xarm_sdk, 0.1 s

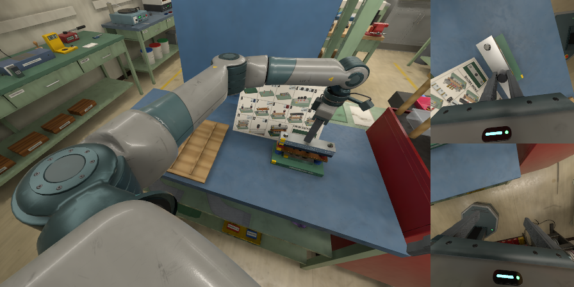R 439 -284 233, 0 0 -100, 0 -100 0, 128. L 705 78 161, 0 0 -100, -100 -5 0, 26. Base. Head 42 48. Camera 115 51 637, 49 45 -75, 67 -74 0
right.set_servo_cartesian([439.0, -283.9, 232.5, -179.9, 0.1, 0.0])
right.set_gripper_position(850)
left.set_servo_cartesian([704.7, 78.1, 160.5, 179.9, 0.2, -87.4])
left.set_gripper_position(176)
base.move(0.0, 0.0, 0.0)
head.move(42.1, 48.4)

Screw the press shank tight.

right.set_servo_cartesian([439.1, -283.7, 232.5, -180.0, 0.1, 0.0])
left.set_servo_cartesian([704.7, 78.6, 160.6, 179.9, 0.2, -125.9])
left.set_gripper_position(3)
